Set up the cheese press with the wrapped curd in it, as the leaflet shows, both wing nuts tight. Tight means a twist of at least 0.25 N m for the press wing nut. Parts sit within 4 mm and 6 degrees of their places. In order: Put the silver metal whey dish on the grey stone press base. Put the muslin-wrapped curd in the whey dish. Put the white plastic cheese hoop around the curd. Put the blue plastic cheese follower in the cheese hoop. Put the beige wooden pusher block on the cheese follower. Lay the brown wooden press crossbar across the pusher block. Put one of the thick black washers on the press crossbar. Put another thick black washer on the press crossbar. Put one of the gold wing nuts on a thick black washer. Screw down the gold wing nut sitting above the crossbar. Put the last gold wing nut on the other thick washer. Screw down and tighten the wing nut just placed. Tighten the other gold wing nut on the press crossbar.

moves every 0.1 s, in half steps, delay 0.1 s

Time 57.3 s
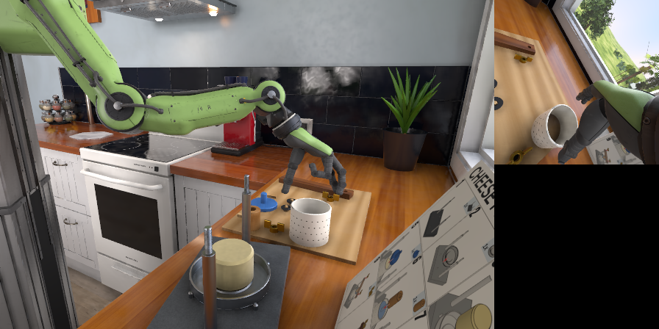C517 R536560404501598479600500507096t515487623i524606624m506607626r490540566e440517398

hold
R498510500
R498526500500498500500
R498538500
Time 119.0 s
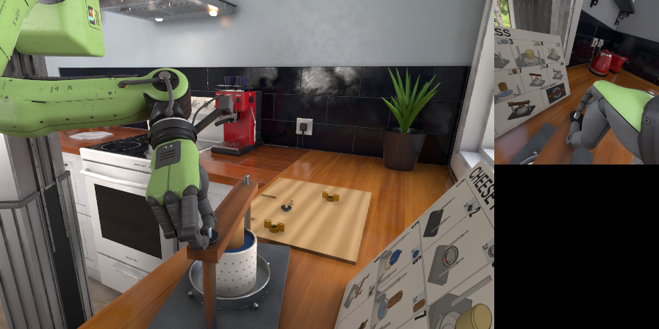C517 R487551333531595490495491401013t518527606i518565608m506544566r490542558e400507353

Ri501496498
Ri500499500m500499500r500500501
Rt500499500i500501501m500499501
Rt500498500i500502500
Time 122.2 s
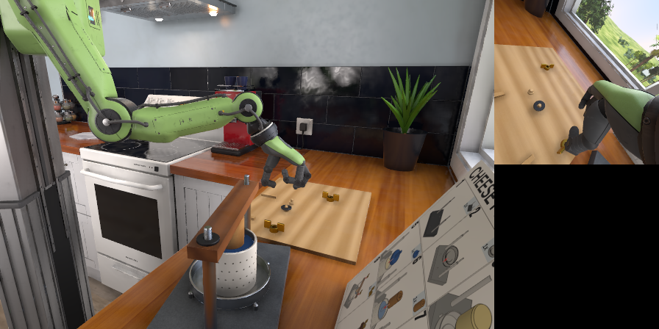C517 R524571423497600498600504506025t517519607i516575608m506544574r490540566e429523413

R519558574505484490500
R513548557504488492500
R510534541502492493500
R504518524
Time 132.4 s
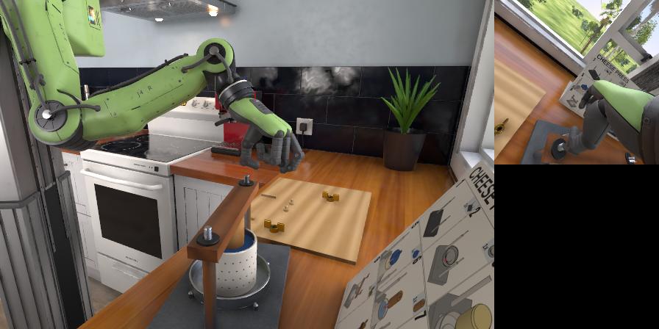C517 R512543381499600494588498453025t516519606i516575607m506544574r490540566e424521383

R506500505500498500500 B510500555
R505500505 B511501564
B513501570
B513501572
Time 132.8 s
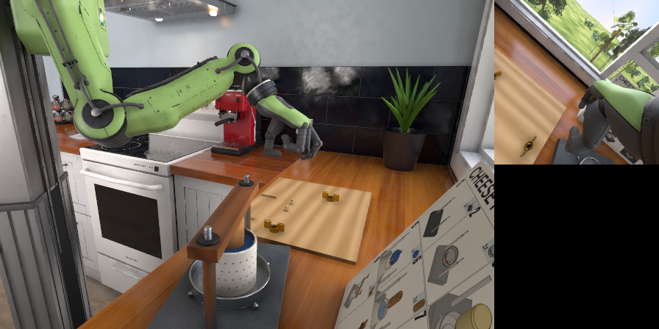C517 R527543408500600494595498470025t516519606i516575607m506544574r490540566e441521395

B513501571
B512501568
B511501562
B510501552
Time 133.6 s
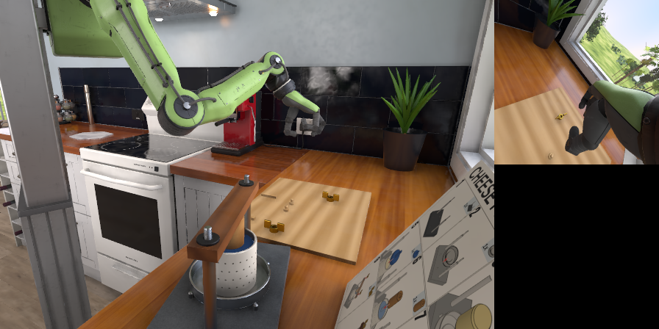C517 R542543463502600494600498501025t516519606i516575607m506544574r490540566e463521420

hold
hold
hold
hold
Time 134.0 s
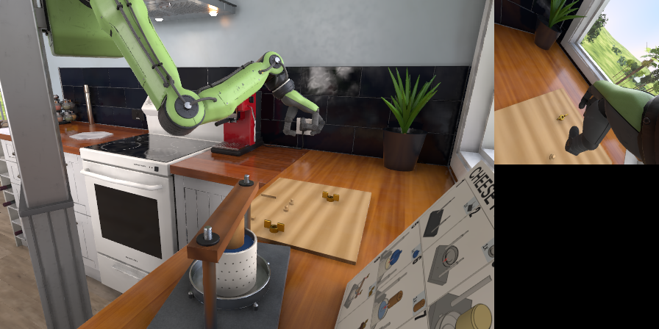C517 R541543462503600494600498501025t516519606i516575607m506544574r490540566e462521420

R515518499496496499500
R530538494492490500500
R542558492490484500500
R551572490488480498500
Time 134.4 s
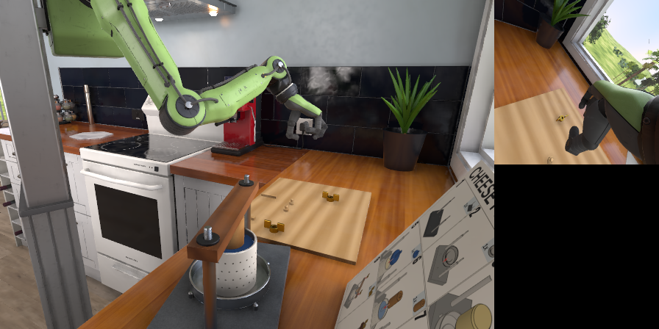C517 R546548462503599490600498507025t516519606i516575607m506544574r490540566e464520421

R558586487487476495500
R560592483487474495500
R555588482487474493500
R544574482487476491500
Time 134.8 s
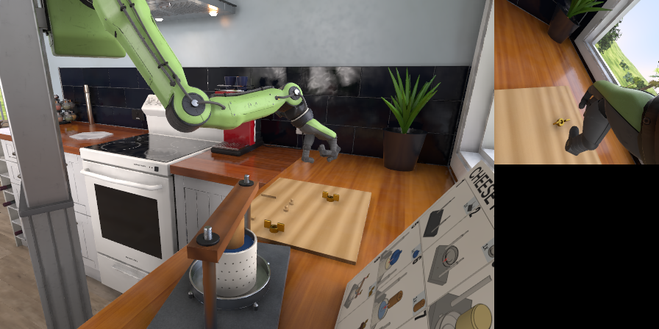C517 R558567458507598481597497524025t516519606i516575607m506544574r490540566e467519426

R532558484491482492500
R521544488495488495500
R509524494
hold
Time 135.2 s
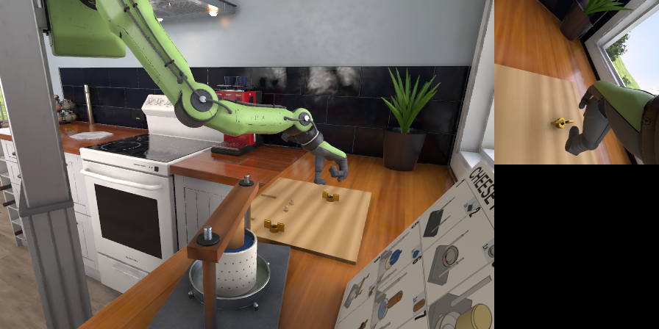C517 R565579455514596476593495536025t516519606i516575607m506544574r490540566e470517429

R500498500
hold
hold
hold
R500524500500498500500
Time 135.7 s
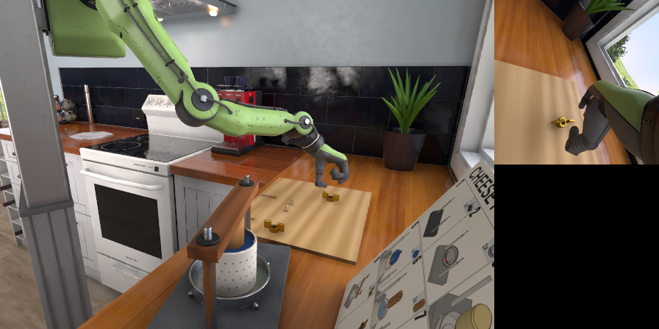C517 R565579455514596476593495536025t516519606i516575607m506544574r490540566e470517429

R500548498500494500500
R500550500500494500500
R500540500500496500500
R500522500
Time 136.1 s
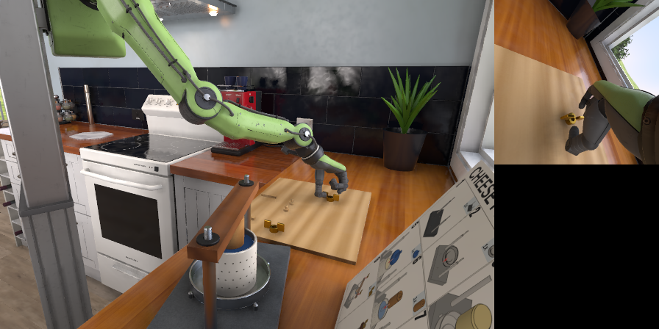C517 R565589455515596476592495539025t516519606i516575607m506544574r490540566e472516432

hold
hold
hold
hold
Rt500504500i500495500
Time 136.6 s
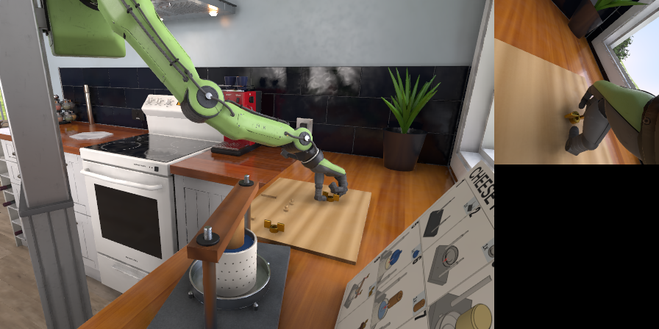C517 R565590455515596477592495539025t516519606i516575607m506544574r490540566e472515433

hold
Rt500504500i500495500
Ri500495500
Ri500495500
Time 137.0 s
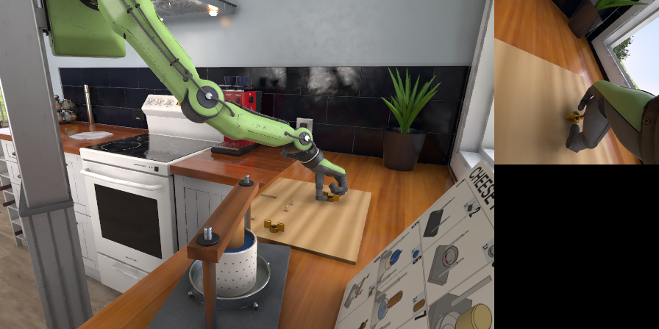C517 R565590455515596477592495539018t516523606i517568607m506544574r490540566e472515433

Rt501503500i501495500
Rt501503500i501495500
Rt501504500i501495500
Rt500504500i500495500
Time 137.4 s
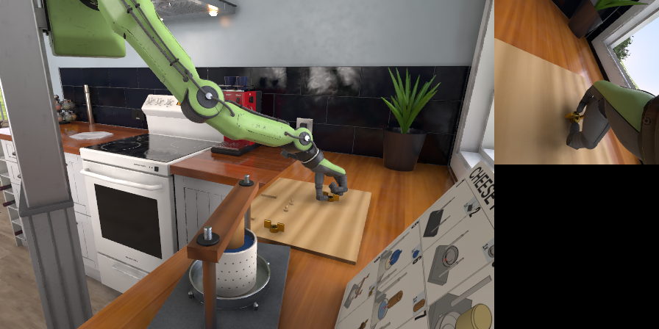C517 R565590455515596477592495539011t517527607i518562608m506543574r490540566e472515433

Rt500504500i500495500
Rt500499500i500499500
Rt500501498i500498498m500500499r500500499
Rt501504497i501496497m500500497r500500497
Rt501504498
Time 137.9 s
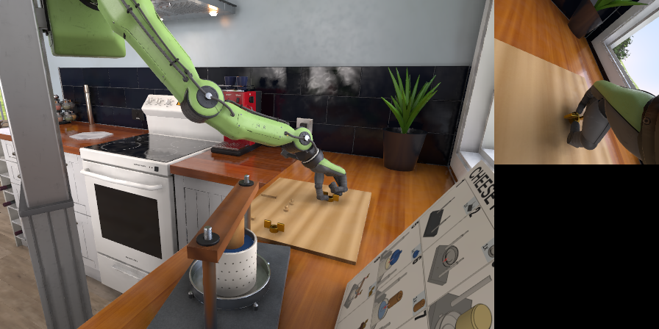C517 R565590455515596477592495539009t517528606i518560607m506543573r490540565e472515433

Rt500504499i501495498m500500497r500500497
Rm500500497r500500497
Rm500500497
Rm500500497r500500497
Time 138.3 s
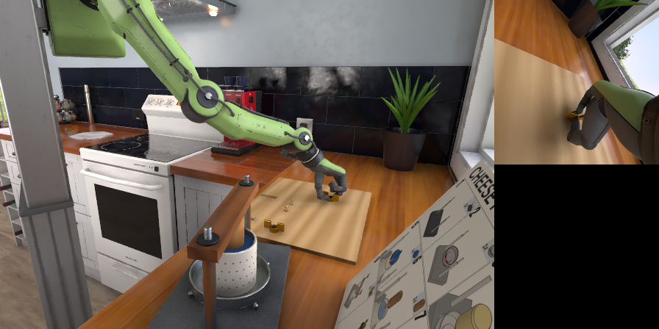C517 R565589455515596477592495539007t518531606i518561608m506544569r490540561e472515433

R500500500
R500496500m500500497r500501497
R500492500
R500488500m500500497
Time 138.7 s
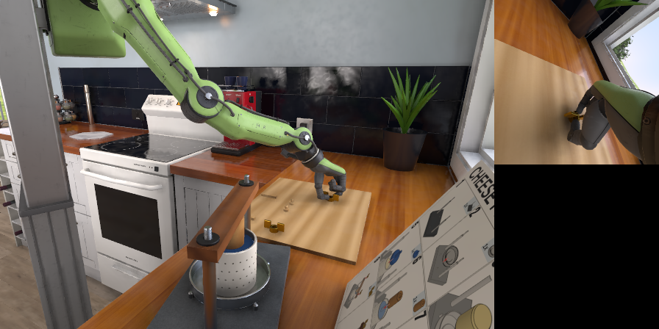C517 R565589455515596477592495539007t518531607i518561608m506544565r490541558e472516432

R500482500500502500500m500501498r499501499
R500472500
R497458505500502500500
R489444514498500500500
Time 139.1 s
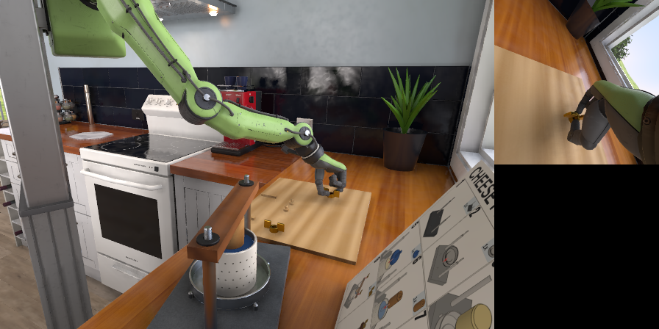C517 R565584455515596476592495538007t518531607i518561608m506544563r489542556e470517430

R479430522498498502500
R469418533498496502500
R459414543498494502500
R450412547500492502500
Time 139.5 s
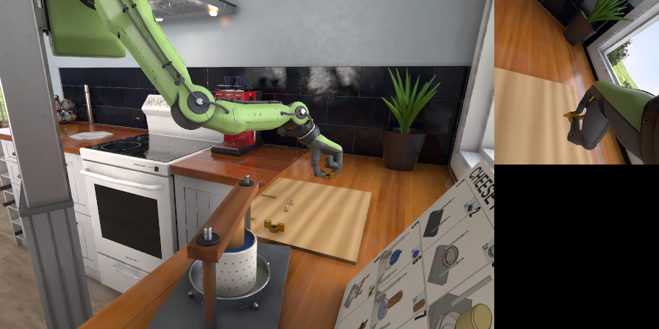C517 R560568460515596475592496540007t518531607i518561608m506545563r489542556e466520427

R447412549500492500500
R446414546500490500500
R449420541502492500500
R452430535502492500500
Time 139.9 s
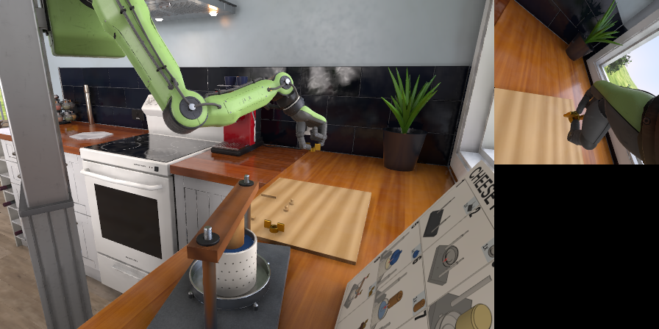C517 R549549470517596476589496546007t518531607i518561608m506545563r489542556e462522428

R462446529502494500500
R471458523502494500500
R481474515
R491490506
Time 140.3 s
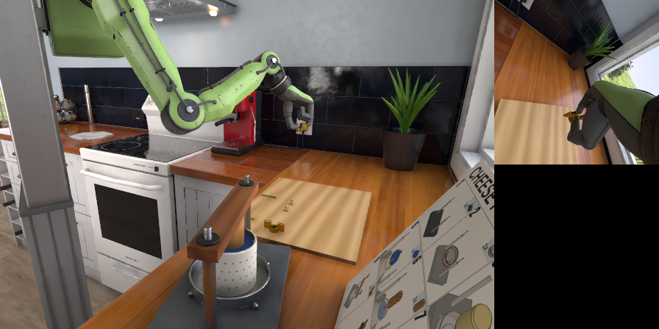C517 R541538476518596478586495550007t518531607i518561608m506545563r489542556e461523430

hold
hold
B500500499
R500498502 B497500492
B492500480
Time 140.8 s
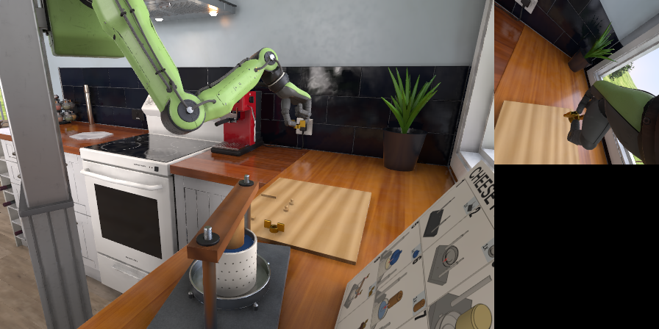C517 R540538476518596479587495550007t518531607i518561608m506545563r489542556e460523430

R498498498t498502498r500501499 B487500465
B482501452
R497498493 B478501440
B475502434
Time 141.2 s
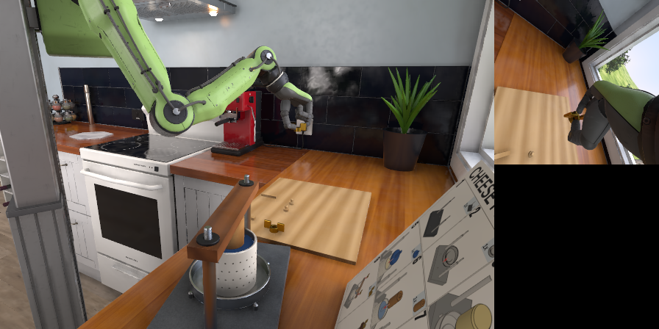C517 R536537453515596476592495539007t517531607i518561608m506545563r489543555e450523415

B473502429
B473502428
B474502430
R498498500 B475502435
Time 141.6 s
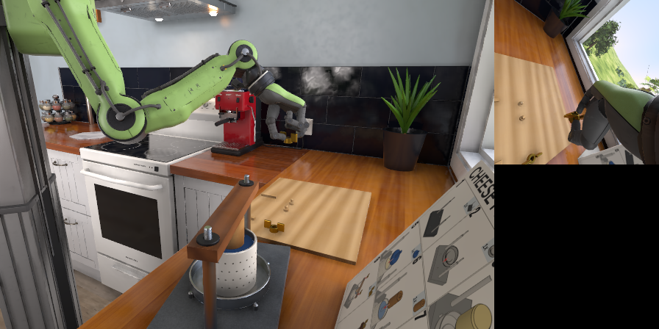C517 R521537414510596474598495519007t517531607i518561608m506545563r489543555e428523396

B477501443
R500500502 B482501453
B487501464
B492501477
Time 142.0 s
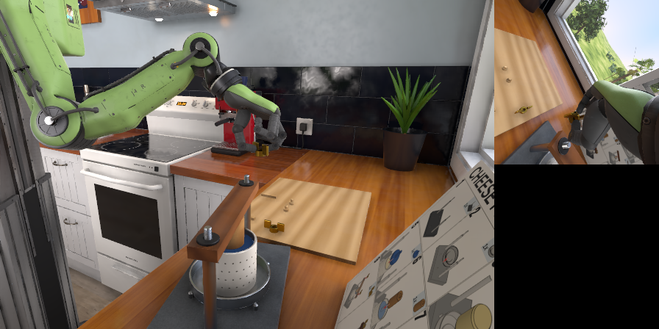C517 R504537388506596473600495502007t517531607i518561608m506545563r489543555e411523386

R505500503
R505500502
hold
hold
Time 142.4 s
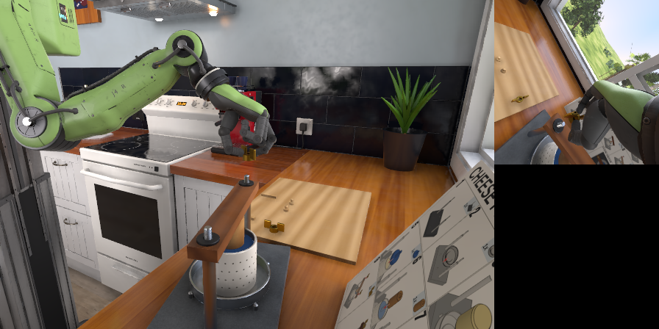C517 R502537384505596473600495500007t517531607i518561608m506545563r489543555e410523385

hold
R497500499
R494508496500502500500
R494516494
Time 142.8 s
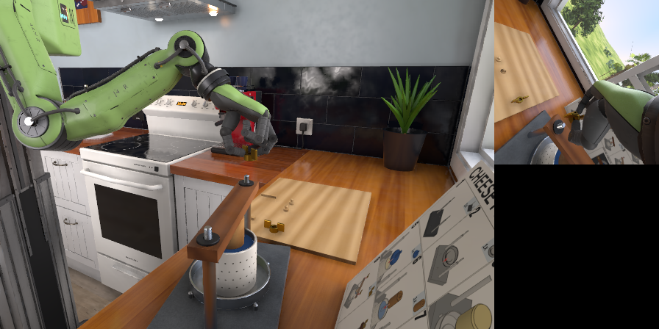C517 R501538384505596473600495500007t517531607i518561608m506545563r489543555e409523385

R494520494
R494518496
R497512497
hold
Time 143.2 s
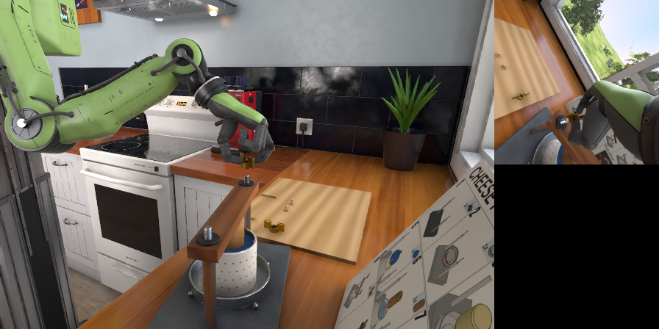C517 R500542383504596472600495499007t517531607i518561608m506545563r489543555e407523384

hold
hold
hold
Rt500501499
R499498503
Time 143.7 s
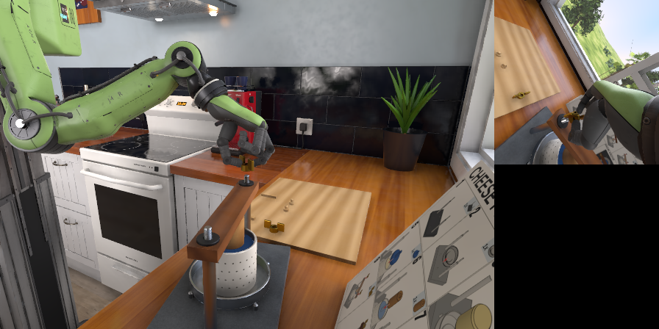C517 R500542382504596472600495499007t517531607i518561608m506545563r489543555e407523384

hold
hold
hold
R501502502501502504500
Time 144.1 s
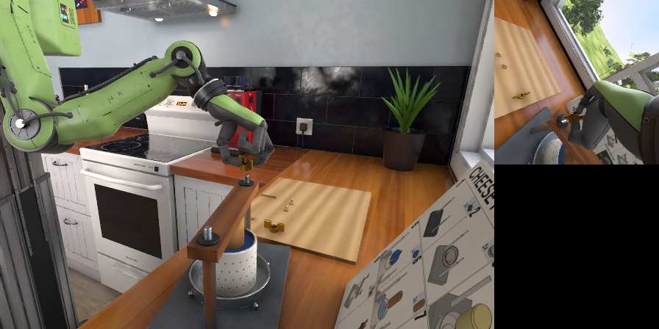C517 R500542383504596472600495499008t517530607i518560608m506545563r489543555e407524384

R501504502503504508500
R503504501503506509500
R502504499503506509500
R502504499503504508500
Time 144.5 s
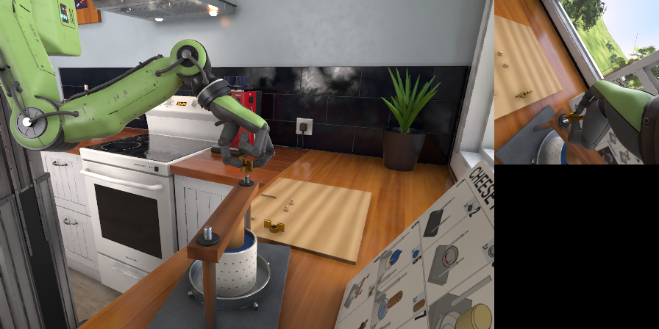C517 R500543383497597474600502495008t517530607i518560608m506545563r489543555e410523385

R500506500502502506500
R500506500
R500506500
R500506500
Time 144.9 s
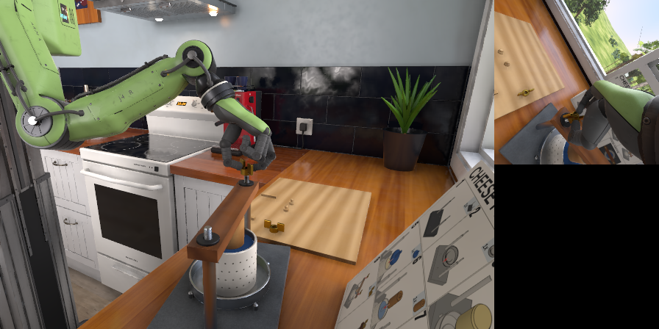C517 R500544383495597475600504494008t517530607i518560608m506545563r489543555e411522386

R500508500
hold
hold
hold
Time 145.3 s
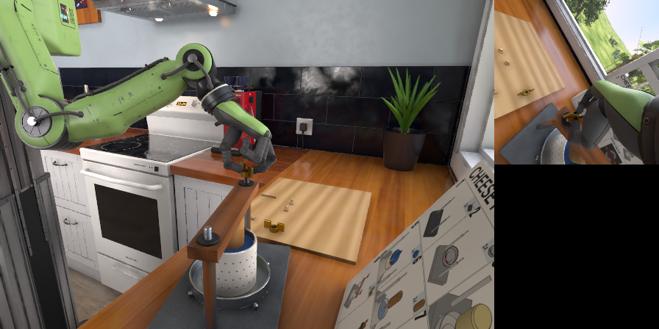C517 R500545383495597475600504494008t517530607i518560608m506545563r489543555e411522386

hold
R498504501
R498508501
R498508501
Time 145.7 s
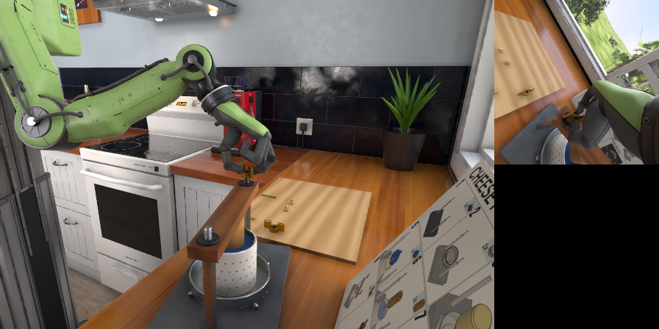C517 R500546383495597475600504494008t517530607i518561608m506545563r489543555e410523386

R498508501
hold
Ri501494497
hold
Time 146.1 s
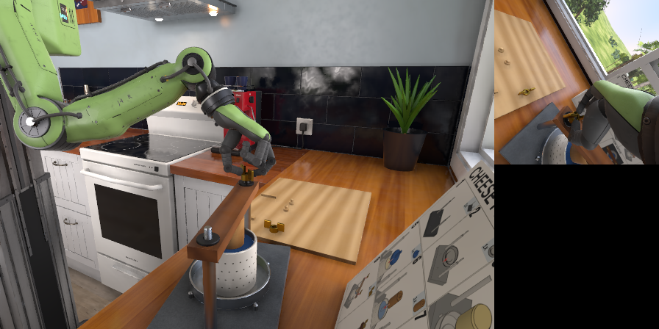C517 R500547383495597476600504494008t517531606i518561608m506545563r489543555e410523386

hold
Ri501497498
Rt501500500i500499500
Rt500498500i500501500
R501502502t500496501i500503500
R500502500t500495500i500504500
Rt499493500i498509500m500499503r500499503
Rt498487503i497516501m500500506r500499505
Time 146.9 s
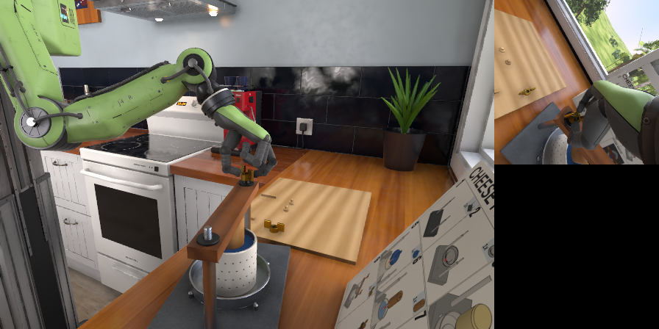C517 R500547383494597476600504494014t517526607i518565608m506544563r489543555e410523386

Rt498484511i498521513m500499507r500499505
Rt499481516i499519517m500500506r500499505
Rt501486513m500500505r501499505
Ri500506504r501499504
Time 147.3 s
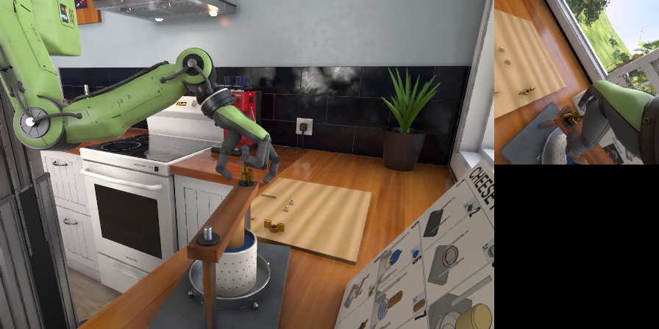C517 R500547383495597475600504494047t515505621i515591624m506544571r489541562e410523386

Rt500497502m500500502r500499503
hold
Rt499499500
hold
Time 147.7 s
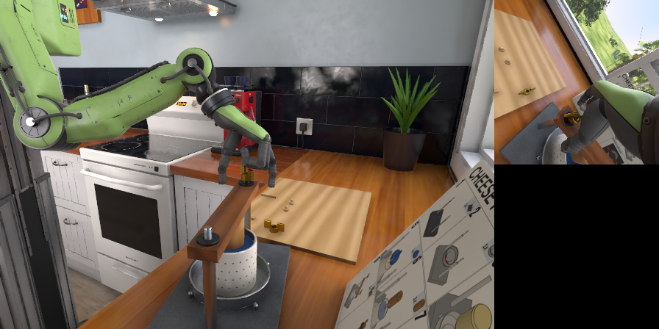C517 R500547383495597475600504494054t515500625i515594625m506544574r490540566e410523386

hold
R501494502
R499486503
R499478503500502500500
R501476502503506501500
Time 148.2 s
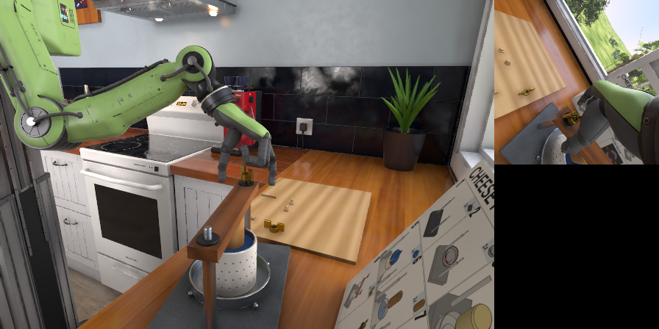C517 R500545383495597475600504494055t515500625i515594625m506544574r490540566e411522386

R501474502503506501500
R501474502503506501500
R496476501503506501500
R492478503503506503500
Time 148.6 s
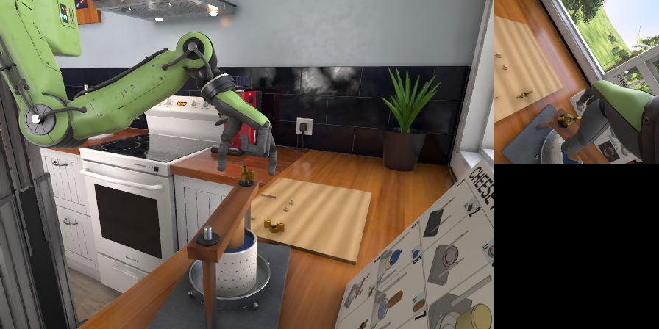C517 R500540383493597478599505489055t515500625i515594625m506544574r490540566e414521385

R486482503503506503500
R480488505503506501500
R474496505503504501500
R473498503501504502500
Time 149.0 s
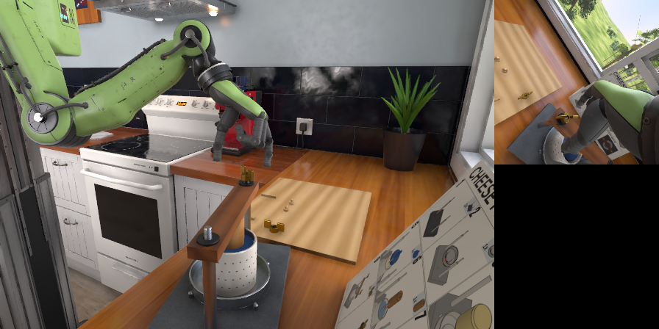C517 R496536384491598480599506485055t515500625i515594625m506544574r490540566e413521385

R482498502
R492500503
R498502501500500500500
hold
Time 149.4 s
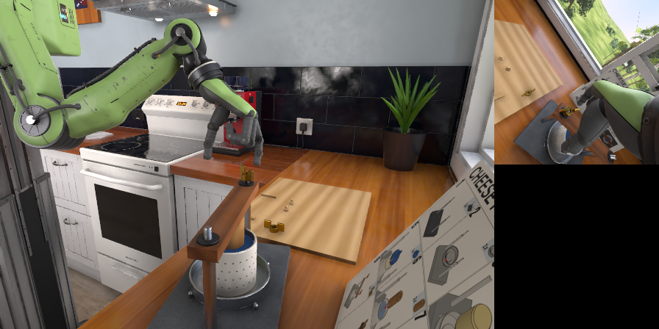C517 R493536385490598481598507484055t515500625i515594625m506544574r490540566e411522385

hold
hold
R501510502
R501520502500498500500
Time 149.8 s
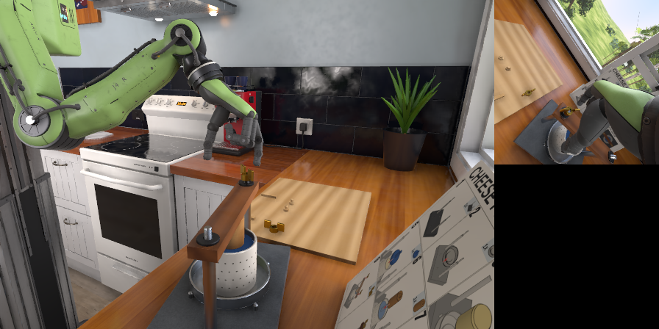C517 R493537385490598481598507484055t515500625i515594625m506544574r490540566e411522385

R500526500
R497522499
R488514489500506500500
R474504481500510500500
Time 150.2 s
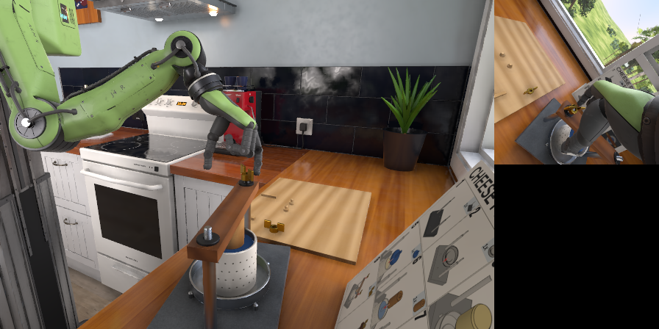C517 R492542384490598481598507483055t515500625i515595625m506544574r490540566e408523384

R464500489500508500500
R458500500
R460500514500496500500i499496501
R471500527500488500500i499494501
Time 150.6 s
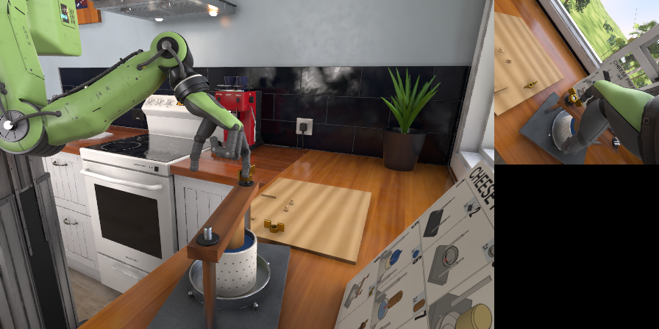C517 R485542383490598481598506481057t515500625i514599624m506544574r490540566e401525382

R489500536500484500500i500492502
R507500538500482500500i502493501
R528502531501486502500
R541502520501490502500i503499500
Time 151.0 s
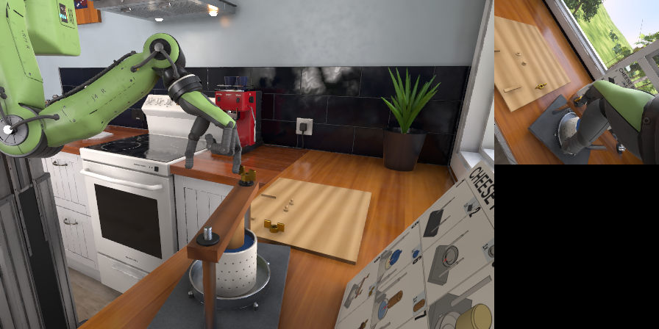C517 R485542390492598480599507492052t515500625i514589626m506544574r490540566e402526386

R543500502500498500500
R539500484500504500500i502504500
R524500473500512500500i501506500
R508502463500516500500i500508499
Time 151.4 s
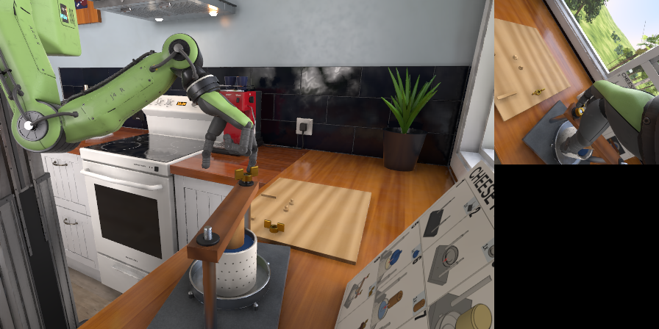C517 R493542388491598480599507489052t515499625i518588626m506544574r490540566e408524387

R490502463500516500500i498508499
R473502471500514500500i498505499
R461500484500510500500
R455500499500504500500i497499500
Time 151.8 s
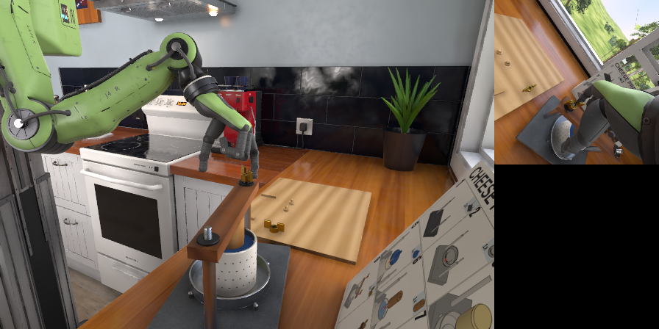C517 R489542383489598481598507480057t515500625i517600625m506544574r490540566e405524382

R461500516500494500500i496496501
R470500529500488500500i497493501
R487500536500484500500i500490502
R506500536501482502500i502490502
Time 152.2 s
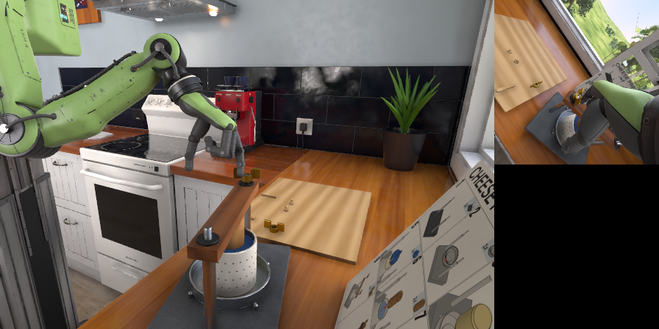C517 R483542387491598481599506487056t515500625i511597624m506544574r490540566e400526384

R527502529501484502500i503493501
R540502518500490500500i503497501
R542502500500498500500i503501500
R536502483500506500500i503504500
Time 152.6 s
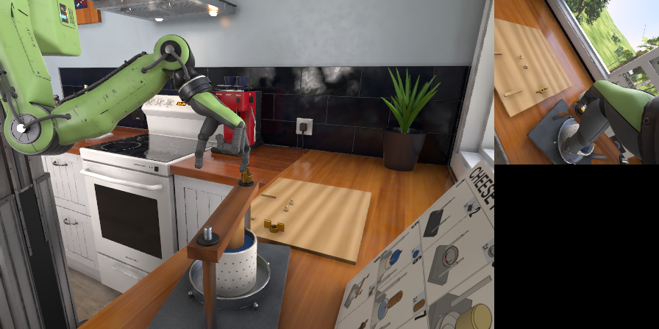C517 R490542390492598480600507493051t515500625i515586626m506544574r490540566e406525388

R521502469500512500500i502507499
R504500463500516500500i500509499
R486500465500518500500i499509499
R471502472500514500500i498506499
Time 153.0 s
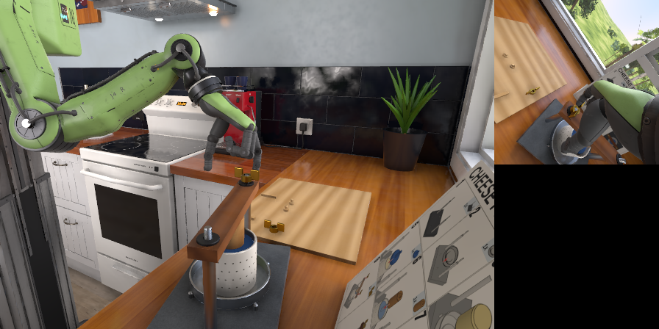C517 R492542384490598481598507483055t515500625i518595625m506544574r490540566e407523384

R459502486500508500500
R454500501
R460500518499494503500i497496501
R472500531499486503500i497492501
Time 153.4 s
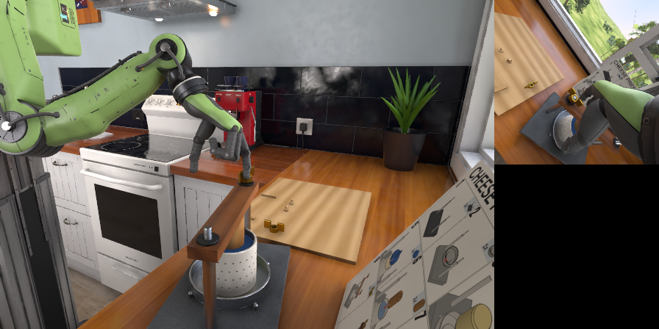C517 R485542384490598481598507482059t515500625i515603623m506544574r490540566e401525382

R492500537500482500500i499490502
R511502537500482500500i502490502
R529502528501486502500i503494502
R541502515i503498501
